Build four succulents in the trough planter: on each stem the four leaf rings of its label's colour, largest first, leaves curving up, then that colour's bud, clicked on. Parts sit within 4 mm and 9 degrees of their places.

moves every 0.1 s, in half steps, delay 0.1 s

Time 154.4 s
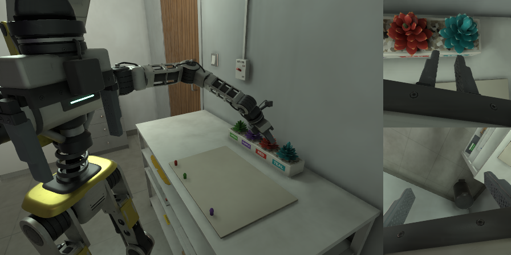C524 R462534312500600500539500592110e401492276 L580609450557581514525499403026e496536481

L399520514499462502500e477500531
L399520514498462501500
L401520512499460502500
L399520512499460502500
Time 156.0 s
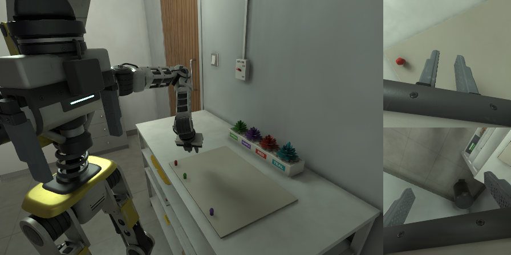C524 R462534312500600500539500592110e401492276 L495624460512583554598499479026e485543493

L473506501499488502500e485522508
L473506501500490500500e472538517
L472506505500490500500e466542520
L472504503500490500500e464542517
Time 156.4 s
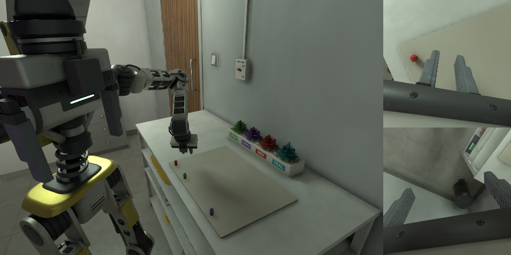C524 R462535312500600500539500592110e401492276 L489625460507584554599500487026e481550496

L472504503500490500500e462542517
L470506502500490500500e459544514
L468506502500488500500e457544513
L468506504500488500500e454542510
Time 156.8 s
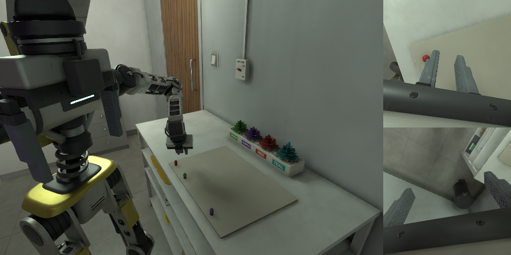C524 R462534312500600500539500592110e400492276 L484625460504584555600500494026e475556498

L468506502500488500500e456540509
L470508504500488500500e459534507
L474516503500490500500e466528503
L483520502499494502500e475522499
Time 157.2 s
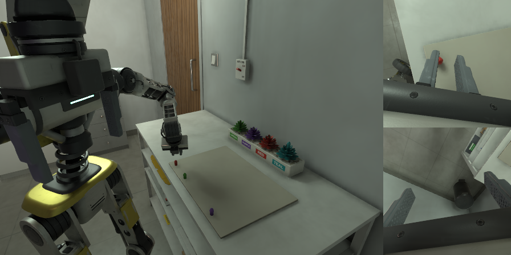C524 R462535312500600500539500592110e401492276 L477627461499584555600500503026e465564500

L492512500
hold
L500500500
hold
L502506501
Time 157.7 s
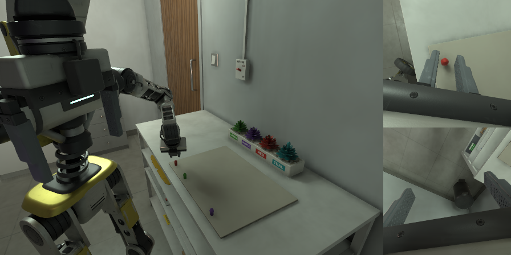C524 R462535312500600500539500592110e401491276 L475629461497584554600501504026e462567500

L502520501
L500534500
L498538499
L500532500
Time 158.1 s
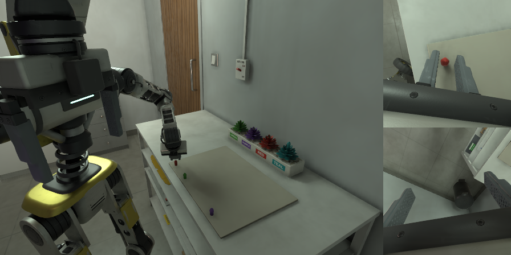C524 R462535312500600500539500592110e401491276 L476634461497584555600501504026e461569499

L500520500
L500510500
hold
hold
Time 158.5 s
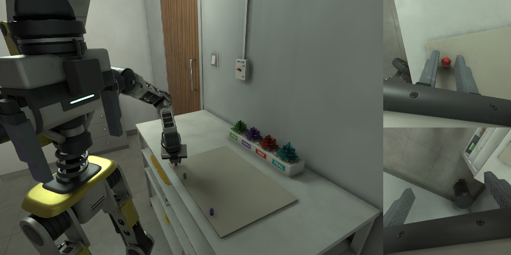C524 R462535312500600500539500592110e401491276 L476638461497584555600501504026e461571498

L500500500501500498474
hold
hold
hold
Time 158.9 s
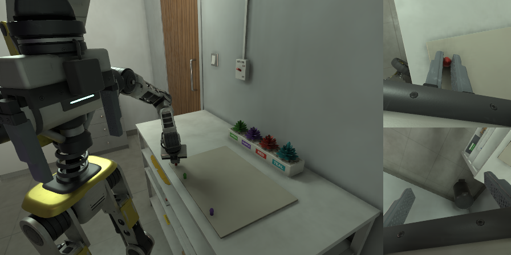C524 R462535312500600500539500592110e401491276 L476638461498584555600500504014e460571498

hold
L512492501500504500500
L532482503500508500500
L562474507500518500500
L590472510500526500500
L609470511500532500500
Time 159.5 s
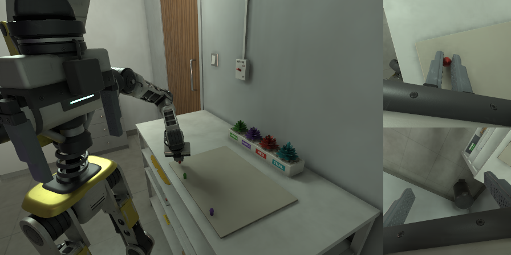C524 R462535312500600500539500592110e401491276 L485634462503584555600500495014e464568499

L615470511500534500500
L615470511500534500500
L613470510500534500500
L613470510498534499500
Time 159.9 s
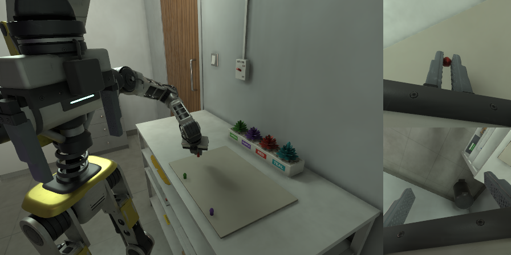C524 R462535312500600500539500592110e401491276 L509628465515584552596501471014e470563498

L613470510499534498500
L613470510501534498500
L613470510500534500500
L614472509500534500500
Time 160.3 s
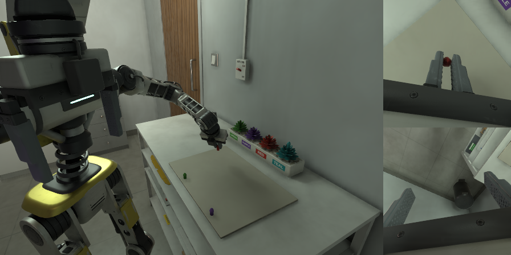C524 R462534312500600500539500592110e401491276 L531622467527584547587500451014e473561497

L614472509501534498500
L612472508501534498500
L612470508500534500500
L612470506500534500500
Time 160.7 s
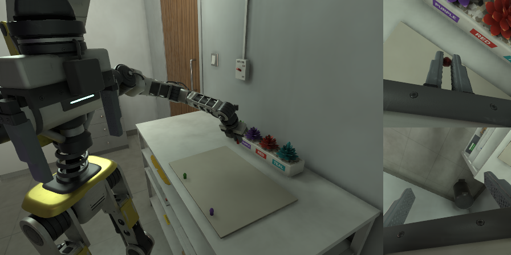C524 R462535312500600500539500592110e401491276 L555616469537584540573500431014e479561492

L612472506501534498500
L602474505501532498500
L590478504500528500500
L563490503500520500500
